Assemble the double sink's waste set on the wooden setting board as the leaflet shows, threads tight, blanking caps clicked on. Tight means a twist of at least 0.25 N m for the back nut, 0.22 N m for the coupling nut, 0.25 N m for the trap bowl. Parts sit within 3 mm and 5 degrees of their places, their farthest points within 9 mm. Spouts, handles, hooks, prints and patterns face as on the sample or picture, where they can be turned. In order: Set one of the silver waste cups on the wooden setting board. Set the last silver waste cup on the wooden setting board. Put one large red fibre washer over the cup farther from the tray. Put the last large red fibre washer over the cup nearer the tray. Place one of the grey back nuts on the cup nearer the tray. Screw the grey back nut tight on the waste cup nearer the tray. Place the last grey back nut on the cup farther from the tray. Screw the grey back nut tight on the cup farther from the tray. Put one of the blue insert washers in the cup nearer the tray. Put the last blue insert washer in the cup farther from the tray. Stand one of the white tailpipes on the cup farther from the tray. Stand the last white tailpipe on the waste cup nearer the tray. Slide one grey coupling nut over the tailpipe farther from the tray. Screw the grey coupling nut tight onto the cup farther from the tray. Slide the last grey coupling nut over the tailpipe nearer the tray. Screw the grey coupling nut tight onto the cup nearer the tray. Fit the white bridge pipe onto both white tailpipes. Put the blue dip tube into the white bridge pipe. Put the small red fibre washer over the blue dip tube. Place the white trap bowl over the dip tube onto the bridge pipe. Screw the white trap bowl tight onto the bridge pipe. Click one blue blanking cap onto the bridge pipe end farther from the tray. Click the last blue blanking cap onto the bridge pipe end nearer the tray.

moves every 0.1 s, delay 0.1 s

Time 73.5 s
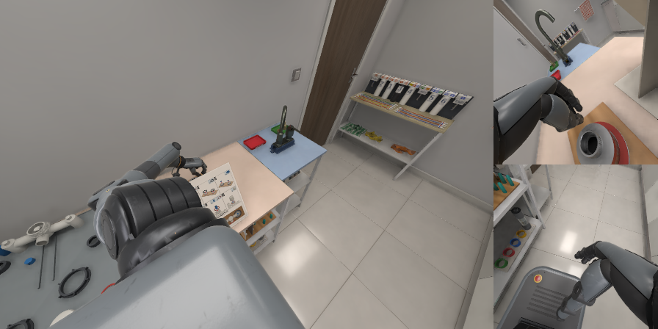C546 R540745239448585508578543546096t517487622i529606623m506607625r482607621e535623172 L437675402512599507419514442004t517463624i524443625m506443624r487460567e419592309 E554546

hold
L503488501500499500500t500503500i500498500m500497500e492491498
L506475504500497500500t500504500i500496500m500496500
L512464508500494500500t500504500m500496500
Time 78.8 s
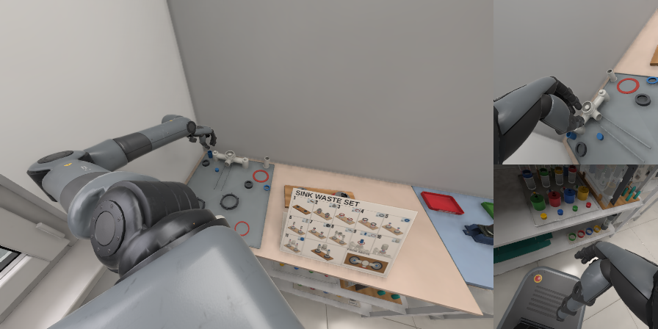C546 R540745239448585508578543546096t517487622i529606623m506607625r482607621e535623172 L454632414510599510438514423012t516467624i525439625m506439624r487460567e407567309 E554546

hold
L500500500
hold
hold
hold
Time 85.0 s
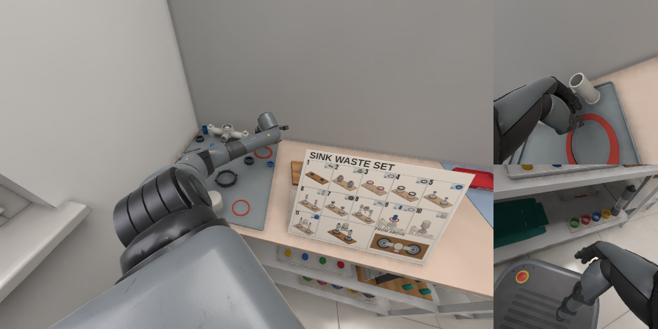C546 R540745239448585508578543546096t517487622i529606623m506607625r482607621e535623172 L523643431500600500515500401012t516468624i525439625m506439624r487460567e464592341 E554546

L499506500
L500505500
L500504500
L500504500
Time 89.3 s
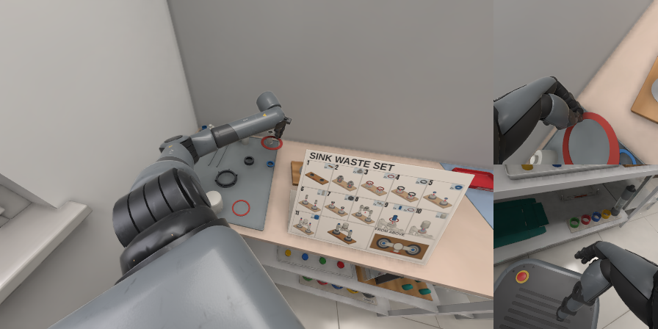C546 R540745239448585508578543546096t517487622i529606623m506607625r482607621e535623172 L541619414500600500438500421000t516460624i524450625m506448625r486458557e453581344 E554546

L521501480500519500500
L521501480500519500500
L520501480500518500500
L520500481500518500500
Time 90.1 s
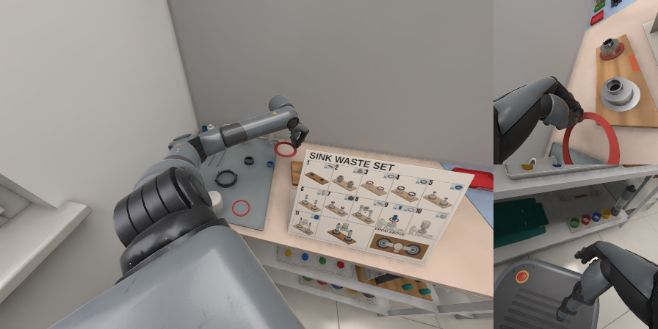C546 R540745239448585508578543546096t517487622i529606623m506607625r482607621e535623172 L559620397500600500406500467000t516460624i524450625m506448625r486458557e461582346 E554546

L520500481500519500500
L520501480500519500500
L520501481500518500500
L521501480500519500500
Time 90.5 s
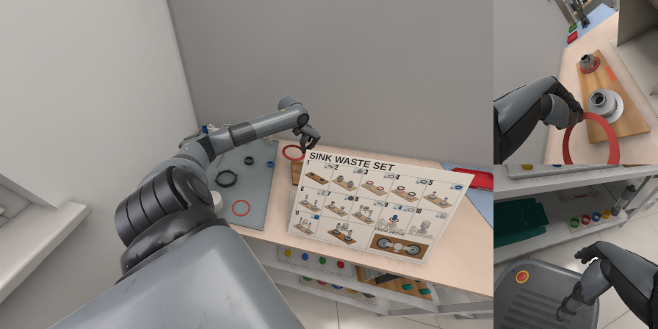C546 R540745239448585508578543546096t517487622i529606623m506607625r482607621e535623172 L568620388500600500400500494000t516460624i524450625m506448625r486458557e468582347 E554546

L521501480500519500500
L521501480500519500500
L521501480500519500500
L520502481500518500500
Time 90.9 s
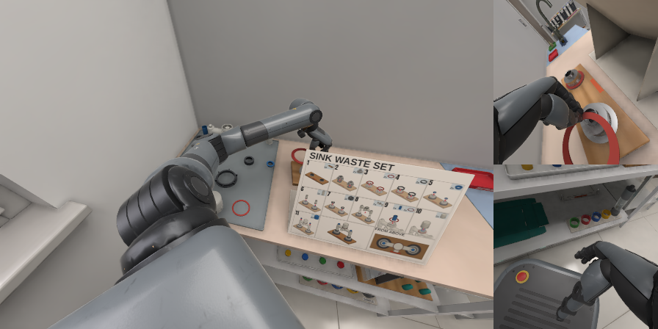C546 R540745239448585508578543546096t517487622i529606623m506607625r482607621e535623172 L577620380500600500403500523000t516460624i524450625m506448625r486458557e478582347 E554546

L518506483500516500500
L513513487500513500500
L508514492500509500500
L503511497
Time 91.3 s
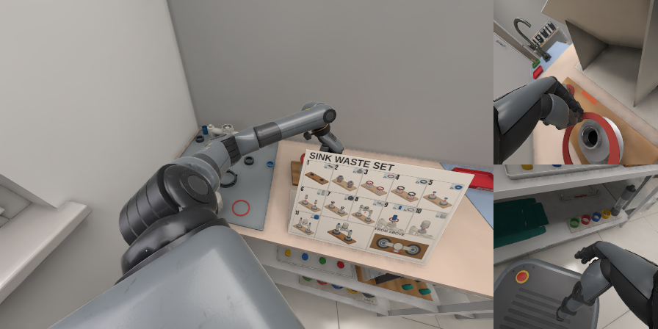C546 R540745239448585508578543546096t517487622i529606623m506607625r482607621e535623172 L584624373500600500410500544000t516460624i524450625m506448625r486458557e486583346 E554546

L501506500
L500503500
L500501500500500500500
hold
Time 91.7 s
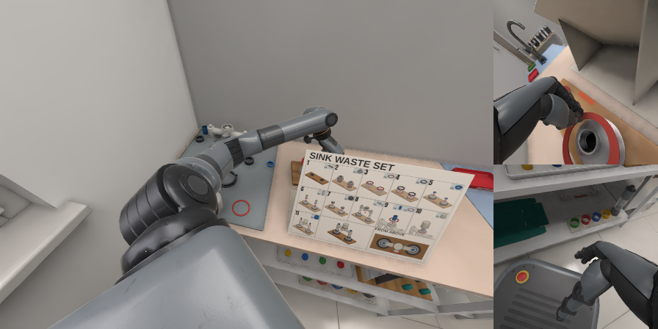C546 R540745239448585508578543546096t517487622i529606623m506607625r482607621e535623172 L585627373500600500411500546000t516460624i524450625m506448625r486458557e487583346 E554546

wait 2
L499500500
hold
L500500500
hold
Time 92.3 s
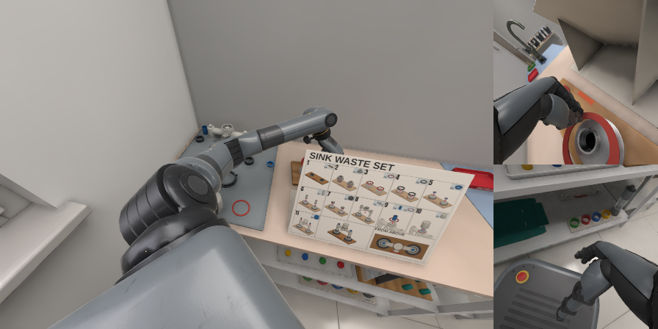C546 R540745239448585508578543546096t517487622i529606623m506607625r482607621e535623172 L585627373500600500411500546000t516460624i524450625m506448625r486458557e487583346 E554546

hold
L501502501497500498500
L501504501494500497500
L500506501495500498500
L500506500
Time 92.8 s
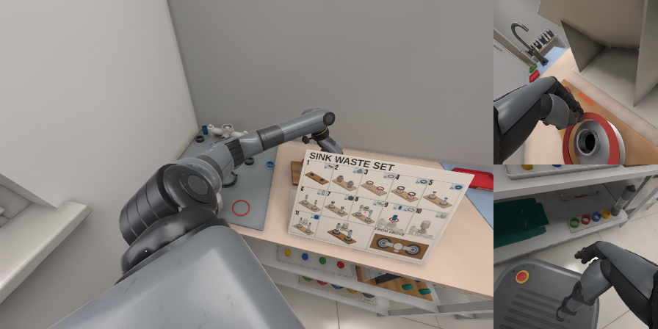C546 R540745239448585508578543546096t517487622i529606623m506607625r482607621e535623172 L585629373503600494411505546000t516460624i524450625m506448625r486458557e488584345 E554546

L501506500
L501506499
L501505499
L501504500
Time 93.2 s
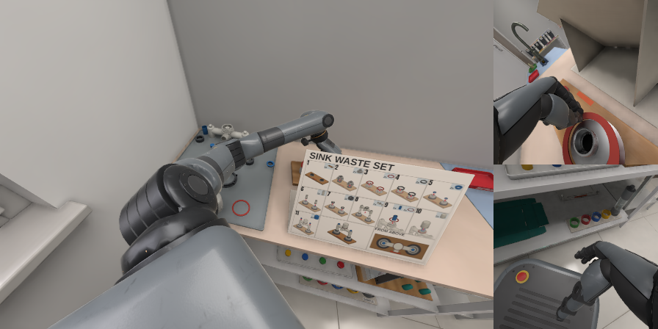C546 R540745239448585508578543546096t517487622i529606623m506607625r482607621e535623172 L586631373503600494411506546000t516460624i524450625m506448625r486458557e488585345 E554546

L501503500
L501502499
hold
L500501499
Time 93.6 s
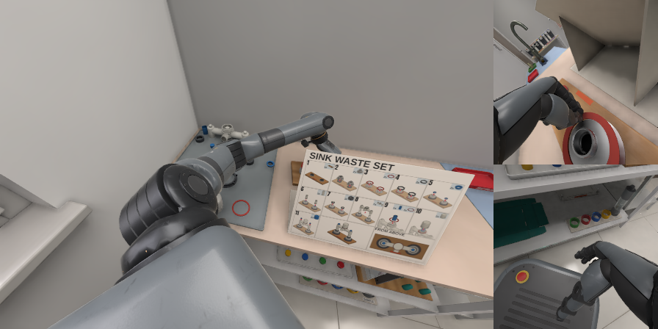C546 R540745239448585508578543546096t517487622i529606623m506607625r482607621e535623172 L586632373503600494411505546000t516460624i524450625m506448625r486458557e489585345 E554546

hold
L500500500
Lr500499500
Lt502491497i500502499m500503498r500500502
Lt501498499i500495501m500499499r500502506
Lt501503500i501493500m500496500r500501506
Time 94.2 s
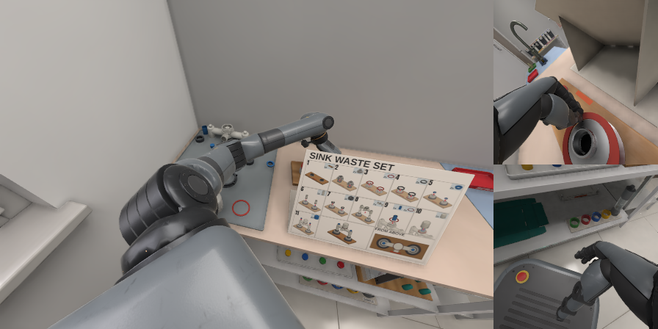C546 R540745239448585508578543546096t517487622i529606623m506607625r482607621e535623172 L586632373503600494411505546000t516460624i524450625m506448625r486458558e489586345 E554546

Lt501504500m500495500r500501506
Lr500501505
Lt500502500m500498500r500501504
hold
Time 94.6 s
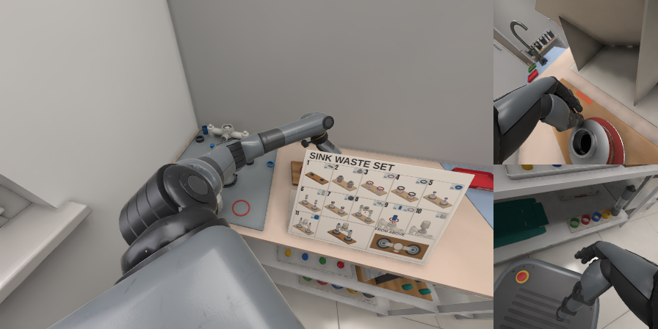C546 R540745239448585508578543546096t517487622i529606623m506607625r482607621e535623172 L586632373503600494411505546004t517463624i524443625m506443624r487460565e489586345 E554546

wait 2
L500499500
L500492500
L500484500
L499483500
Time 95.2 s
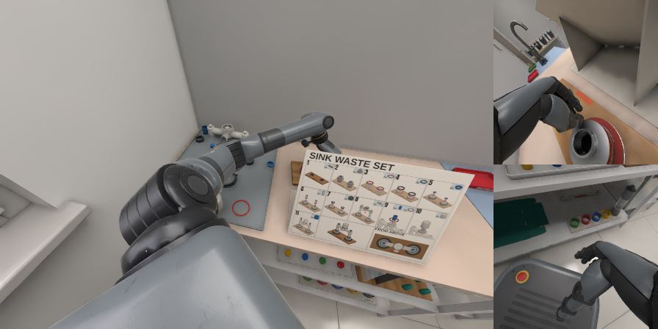C546 R540745239448585508578543546096t517487622i529606623m506607625r482607621e535623172 L586630373503600494411505546004t517464624i524443625m506443624r487460567e488585345 E554546

L499487500
L500492499
hold
hold
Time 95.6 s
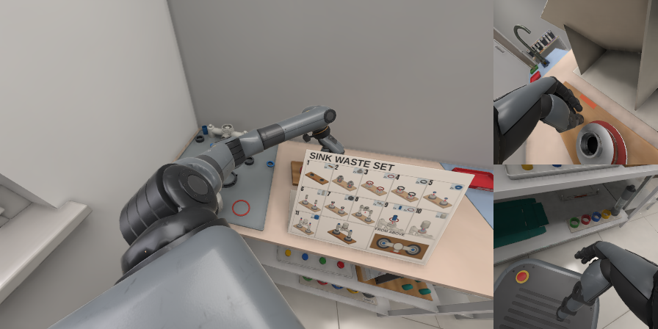C546 R540745239448585508578543546096t517487622i529606623m506607625r482607621e535623172 L586625373503600494411505546004t517464624i524443625m506443624r487460567e488584346 E554546

L500500500
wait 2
L500485500t500505500i501494500m500495500
L500469500500499500500t500511500i501489500m500489500
L500455500500495500500t500516500i502484500m500484500
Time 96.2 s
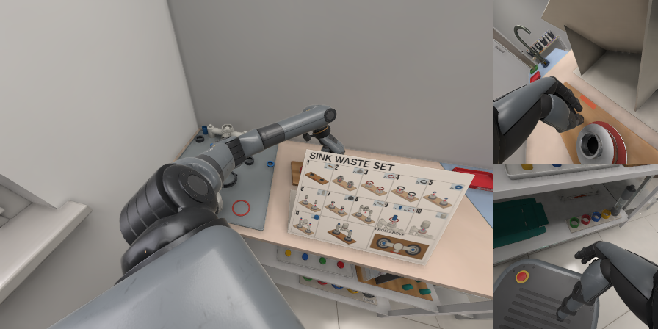C546 R540745239448585508578543546096t517487622i529606623m506607625r482607621e535623172 L586621373503600494411506545009t517466624i525440625m506440624r487460567e488582347 E554546

L499449499499491500500t500518500i502482500m500482500
L499444499500490500500t500519500i502482500m500482500e493480509
L497444500500489501500t500519500i502482500m500482500
L490445500500488501500t500519500i502483500m500482500
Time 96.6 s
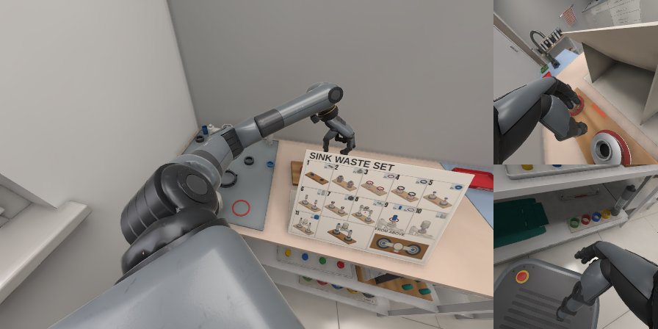C546 R540745239448585508578543546096t517487622i529606623m506607625r482607621e535623172 L586599373504600495406505534052t517487624i527419625m506418625r487460567e485574350 E554546

L482449499499488501500t500518499i502483500m500482500
L470456500500489500500t500517498i502484499m500483500
L460465501500489500500
L451478501499489501500
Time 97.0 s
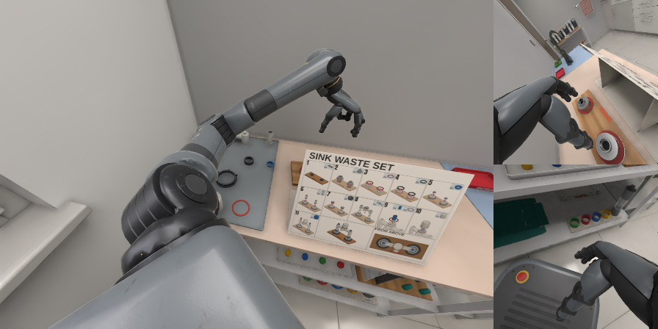C546 R540745239448585508578543546096t517487622i529606623m506607625r482607621e535623172 L576578373504600495402505517096t517510623i529397624m506396625r487460567e473568352 E554546

L446487501499489501500
L445495500500489501500
L444499500500489501500
L443501500500489502500
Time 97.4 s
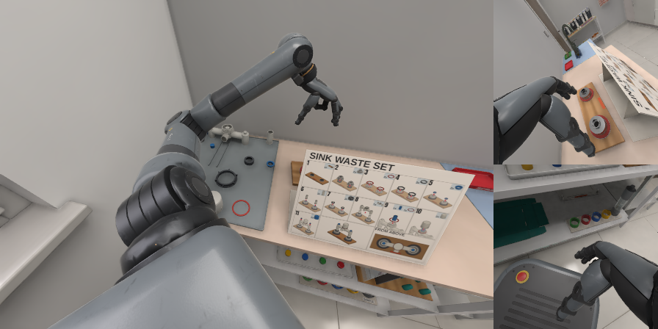C546 R540745239448585508578543546096t517487622i529606623m506607625r482607621e535623172 L553572373504600496400504499096t517513622i529394624m506393625r487460567e450566348 E554546

L443501500499489502500
L444501501499489501500
L444502502500489501500
L443502502500488502500
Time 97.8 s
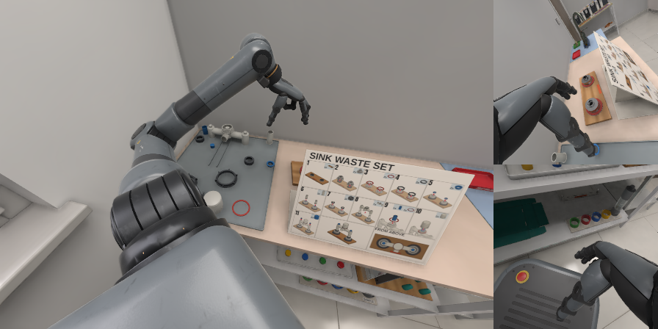C546 R540745239448585508578543546096t517487622i529606623m506607625r482607621e535623172 L529572373504600496402504483096t517513622i529394624m506393625r487460567e434574337 E554546

L443502502500488502500
L442502502500489502500
L442504501500489502500
L445511501499488502500
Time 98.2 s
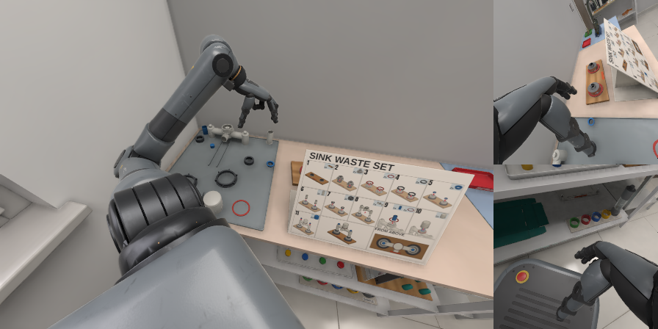C546 R540745239448585508578543546096t517487622i529606623m506607625r482607621e535623172 L505573373503600498406502466096t517513622i529394624m506393625r487460567e425584325 E554546

L448520502499488501500
L454531502500489501500
L462542501500489502500
L475549501500489502500
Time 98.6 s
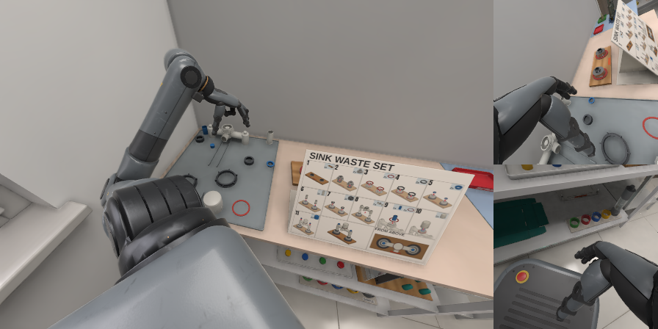C546 R540745239448585508578543546096t517487622i529606623m506607625r482607621e535623172 L484583373503600498413502450096t517513622i529394624m506393625r487460567e420594308 E554546

L486553501500489501500
L494555500500488501500
L498556500501488501500
L499555500501489501500
